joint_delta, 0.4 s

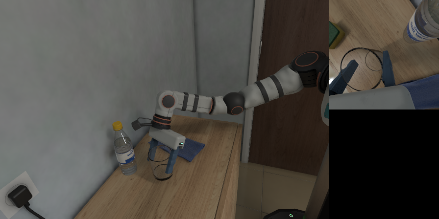R joints 57 23 51 -148 86 -37, 637 -245 86, 45 21 -87, 41 -91 0, 79. Torso joints 732. Camera 720 280 556, -24 -84 -48, -93 34 -12

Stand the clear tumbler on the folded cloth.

R358642682655548535491
